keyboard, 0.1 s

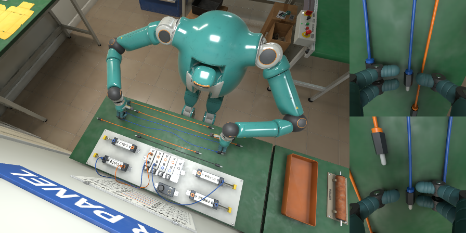R -365 952 447, -7 100 2, -38 -1 -93, 22, tips 0 -20 129, 12 19 130, -12 19 130. L 231 947 228, 6 100 -2, 29 0 96, 22, tips 0 20 130, 12 -19 130, -12 -19 130. Base. Camera 955, -5 92 39, 100 5 0

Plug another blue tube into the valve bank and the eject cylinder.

R> x1 L> a1 f3
